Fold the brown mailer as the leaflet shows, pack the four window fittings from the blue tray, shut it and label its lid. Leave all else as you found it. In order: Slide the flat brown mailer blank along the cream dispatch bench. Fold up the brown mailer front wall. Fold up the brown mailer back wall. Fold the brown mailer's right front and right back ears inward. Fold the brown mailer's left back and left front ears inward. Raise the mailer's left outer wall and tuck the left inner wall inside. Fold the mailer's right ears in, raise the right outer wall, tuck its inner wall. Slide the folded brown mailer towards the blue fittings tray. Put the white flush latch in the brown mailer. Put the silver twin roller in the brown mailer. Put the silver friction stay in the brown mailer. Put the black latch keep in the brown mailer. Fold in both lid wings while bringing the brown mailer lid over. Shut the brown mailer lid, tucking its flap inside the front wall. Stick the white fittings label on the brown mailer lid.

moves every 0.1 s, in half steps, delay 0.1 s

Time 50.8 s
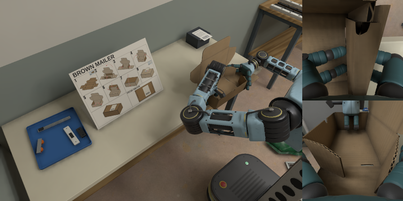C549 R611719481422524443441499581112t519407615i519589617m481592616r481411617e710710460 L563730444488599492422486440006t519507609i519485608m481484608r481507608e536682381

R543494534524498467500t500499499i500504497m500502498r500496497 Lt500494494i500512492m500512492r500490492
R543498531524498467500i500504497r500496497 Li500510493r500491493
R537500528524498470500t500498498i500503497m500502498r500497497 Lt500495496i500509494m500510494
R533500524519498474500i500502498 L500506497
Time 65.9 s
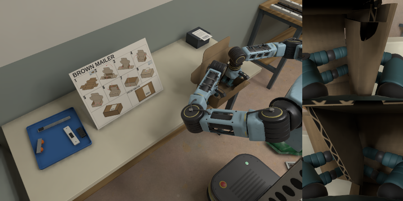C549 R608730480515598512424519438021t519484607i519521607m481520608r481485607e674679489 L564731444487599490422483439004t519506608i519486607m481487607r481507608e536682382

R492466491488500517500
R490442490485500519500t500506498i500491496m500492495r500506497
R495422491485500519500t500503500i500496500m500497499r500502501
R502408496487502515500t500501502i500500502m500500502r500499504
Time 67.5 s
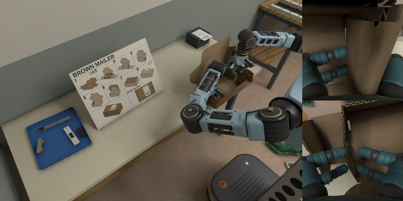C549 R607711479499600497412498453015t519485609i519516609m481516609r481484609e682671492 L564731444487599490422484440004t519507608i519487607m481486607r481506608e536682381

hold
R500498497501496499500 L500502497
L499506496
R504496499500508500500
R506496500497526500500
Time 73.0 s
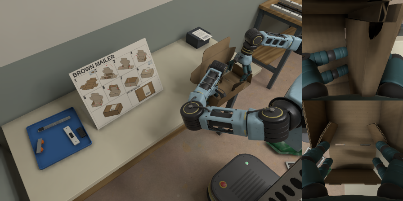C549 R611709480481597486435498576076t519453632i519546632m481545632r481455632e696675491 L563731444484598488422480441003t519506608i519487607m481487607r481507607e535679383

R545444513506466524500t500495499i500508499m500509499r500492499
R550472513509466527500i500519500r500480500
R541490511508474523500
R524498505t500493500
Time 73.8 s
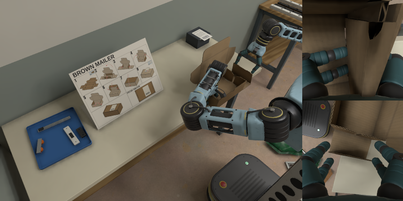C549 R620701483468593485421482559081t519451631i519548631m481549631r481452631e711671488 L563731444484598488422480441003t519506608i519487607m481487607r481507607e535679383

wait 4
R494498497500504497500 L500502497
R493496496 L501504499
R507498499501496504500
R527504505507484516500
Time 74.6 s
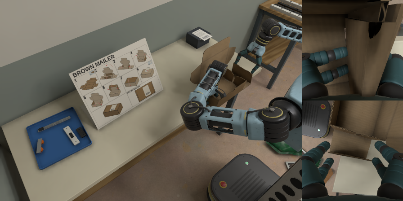C549 R619700483468594486422483560081t519451631i519548631m481549631r481452631e710671488 L563731444484598488422480441003t519506608i519487607m481487607r481507607e535679383

R545510510510474526500
R552516512512468530500
R553522510510466532500
R549528509510466532500
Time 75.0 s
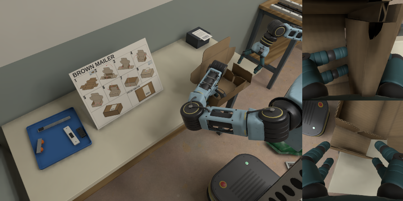C549 R627703485456589484417467545081t519451631i519548631m481549631r481452631e725667482 L563731444484598488422480441003t519506608i519487607m481487607r481507607e535679383

R546532509512466530500
R546536509513468532500
R548542507513468532500
R546546506513468532500
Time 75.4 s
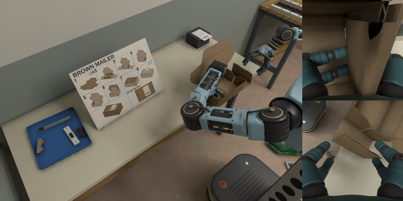C549 R633707486446582481417452529081t519451631i519548631m481549631r481452631e737657473 L563731444484598488422480441003t519506608i519487607m481487607r481507607e535679383

R545552504513466532500
R544556506513466532500
R541560503513466532500
R540562501513468532500
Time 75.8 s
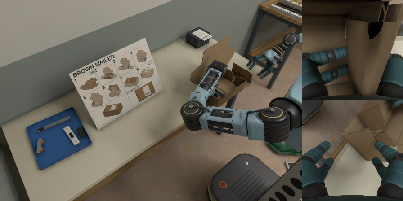C549 R640716487436572475424436510081t519451631i519548631m481549631r481452631e741651469 L563731444484598488422480441003t519506608i519487607m481487607r481507607e535679383

R535564497513468532500
R531566495513468532500
R526570490513466532500
R520574487513466532500
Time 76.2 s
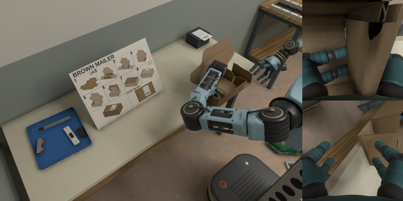C549 R646726487429562467437423492081t519451631i519548631m481549631r481452631e740654470 L563731444484598488422480441003t519506608i519487607m481487607r481507607e535679383

R512584483513466532500
R501590480513470529500
R481586477509478519500
R461572473
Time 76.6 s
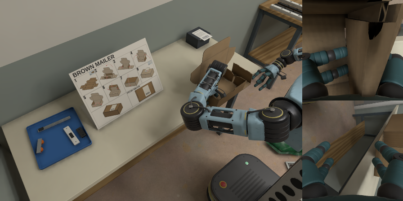C549 R647740484426551457454414477081t519451631i519548631m481549631r481452631e736666473 L563731444484598488422480441003t519506608i519487607m481487607r481507607e535679383

R446540468503496503500
R443510465
R460492472
R478490482
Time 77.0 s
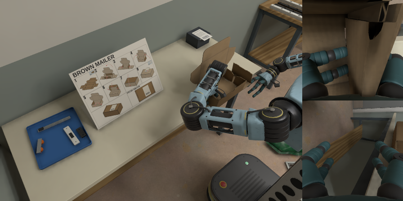C549 R639747479426549455458413474081t519451631i519548631m481549631r481452631e733672475 L563731444484598488422480441003t519506608i519487607m481487607r481507607e535679383

hold
hold
hold
R500498500
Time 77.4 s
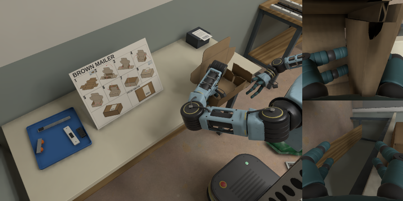C549 R638746478426550455457413474081t519451631i519548631m481549631r481452631e733672475 L563731444484598488422480441003t519506608i519487607m481487607r481507607e535679383

hold
hold
R500498500
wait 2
R499478499501498499500
R499456499503496497500
R497432500506490492500
R493420498509486486500
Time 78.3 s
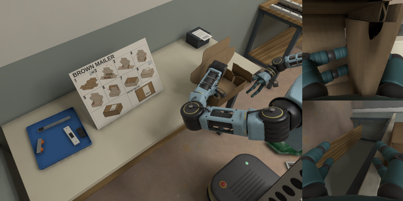C549 R638742478427551455457414473081t519451631i519548631m481548631r481452631e734669474 L563731444484598488422480441003t519506608i519487607m481487607r481507607e535679383

R486414494515482478500
R479416489519482471500
R472422482524486467500
R470432479527492464500m500502500
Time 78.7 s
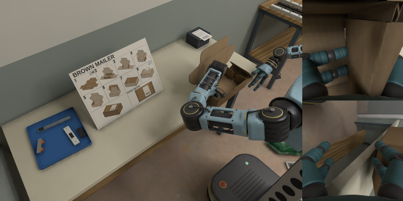C549 R636729477438563453450422462081t519451631i519548631m481547631r481452631e734664475 L563731444485598488422481440003t519507608i519487606m481487607r481507607e535679383

R467444479527498467500
R467454482525500471500
R475470488518502481500m500504500
R483484494m500505500
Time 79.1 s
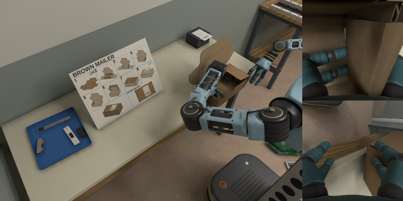C549 R631720474453580464437441450081t519451631i519548631m481545631r481452631e730665478 L563731444485598489422481440003t519507608i519487606m481487607r481507607e535679383

R493494496504500496500m500506500
R497498497m500507500
Li500510495r500486487
Rm500507499
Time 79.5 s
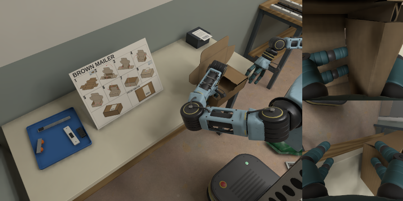C549 R630719474455582465436443449081t519451631i519548631m481547632r481452631e729665479 L563731444485598488422481440003t519507608i519487606m481487607r481507607e535679383

Rm500507499
Rt500503500i500497500m500502499r500503500 Lt500491492i500511494m500511493r500485486
R493500493t500510492i500488487m500491488r500512487 L500506497497500503500t500488488i500517488m500516487r500481479
R485500487t500512487m500490488r500512487 L500508497496500504500i500517487m500517487e502492511
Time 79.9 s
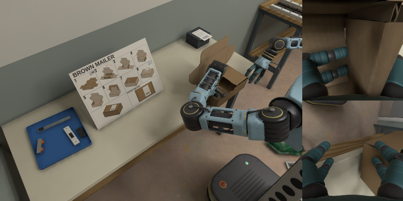C549 R630719474455582465436443449078t519453631i519547631m481547631r481453631e729666479 L563731444485598488422481440003t519507608i519487606m481487607r481507607e535679383

R475500493496494504500t500517483i500483483m500484483r500517483e477512516 L500508497496500507500t500488488r500481479e502486514
R464498506491488508500t500513486i500487487m500488486r500513487 L499508499496500507500e501482516
R454496524488488514500t500503499i500494498m500495498r500506498 L499508499494500505500
R444492536487492518500t500510496i500482492m500483492r500518492 Li500517488
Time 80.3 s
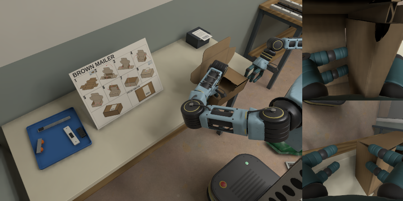C549 R626719474454580461439440448041t519471614i519529614m481529614r481471614e725668482 L563731444482597487423477441003t519506607i519487606m481488606r481507607e535676385

R439486540484502521500t500517490i500474483m500475484r500526483 L500508497496500504500
R439480537482508522500t500522484i500472477m500473478r500528477
R441472522485510519500t500501498i500503499m500503499r500497499
R446468504490510512500t500487504i500519508m500522508r500481508
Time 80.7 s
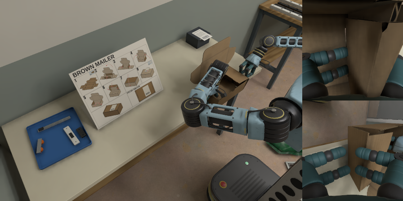C549 R616716480445570454447428455001t518488606i519505600m481506600r481494600e719673484 L563731444481597485423476441003t519507607i519487606m481488606r481507607e535676385

R451472488500506500500t500486505i500522511m500521510
R458482479513504485500m500516506
R464492476522502474500m500506502r500493502
R471496478527500467500m500501501r500496502
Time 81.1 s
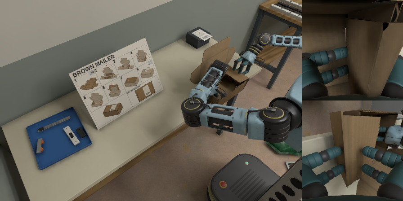C549 R608712479445571456444430456035t518474611i519525611m481526610r481475610e712673487 L563731444481597485423476441003t519507607i519488606m481488606r481507607e535676385

R478498482527500467500r500497501
R483498488525500471500r500497501
R489498491519502479500
hold
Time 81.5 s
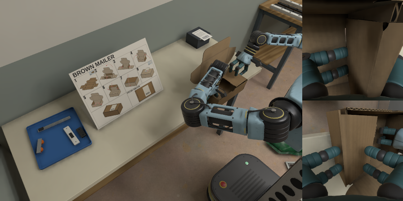C549 R605713476459585468433447447037t518473611i519526611m481526611r481473611e703672490 L563731444481597485423476441003t519507607i519487606m481488606r481507607e535676385

hold
Rr500499500
hold
Rr500499499
hold
R499500499r500500499
R500508497506500492500
